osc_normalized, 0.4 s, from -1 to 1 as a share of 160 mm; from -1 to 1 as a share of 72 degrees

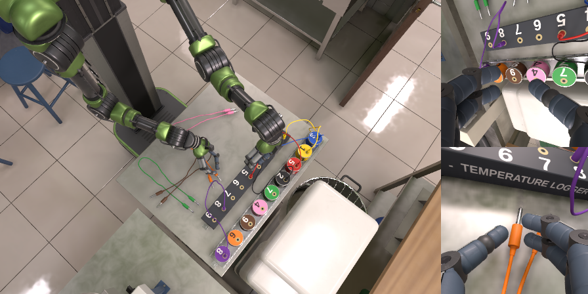R 601 -92 32, 80 -17 -58, 4 -94 33, 15, tips 0 -15 145, 12 16 146, -12 17 146. L 746 -29 286, 0 -47 -88, 32 84 -45, 29, tips 0 24 145, 12 -23 147, -12 -22 146. Base. Camera 855 -362 1369, -21 26 -94, 76 65 1

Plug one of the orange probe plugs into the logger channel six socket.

[-0.004, -0.012, -0.083, 0.000, 0.000, 0.000, 0.70, 0.000, 0.000, 0.000, 0.000, 0.000, 0.000, 0.000, 0.000, 0.000, 0.000, 0.000, 0.000, 0.000, 0.000, 0.000, 0.53, 0.000, 0.000, 0.000, 0.000, 0.000, 0.000, 0.000, 0.000, 0.000, 0.000, 0.000, 0.000]
